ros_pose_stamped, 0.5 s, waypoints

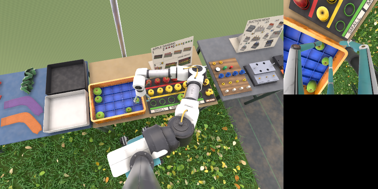R 379 -178 150, -7 -5 -100, -97 23 6, 72, tips 0 -42 200, 37 21 199, -37 21 200. Base. Camera 28 -32 1252, 33 -14 -93, -39 -92 0
pose: {position: {x: 0.3787, y: -0.1785, z: 0.1499}, orientation: {x: 0.622, y: -0.782, z: -0.003, w: 0.042}}
gripper: {position: 0.0716}
thumb: {thumb_x: 0.0000, thumb_y: -0.0423, thumb_z: 0.1995}
index: {index_x: 0.0367, index_y: 0.0208, index_z: 0.1989}
middle: {middle_x: -0.0366, middle_y: 0.0209, middle_z: 0.1998}
base: {forward: 0.0000, left: 0.0000, turn_left: 0.000}

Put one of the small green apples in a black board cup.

pose: {position: {x: 0.3710, y: -0.0322, z: 0.1510}, orientation: {x: 0.627, y: -0.778, z: 0.008, w: 0.050}}
gripper: {position: 0.0717}
thumb: {thumb_x: 0.0000, thumb_y: -0.0422, thumb_z: 0.1996}
index: {index_x: 0.0366, index_y: 0.0209, index_z: 0.1990}
middle: {middle_x: -0.0365, middle_y: 0.0208, middle_z: 0.1999}
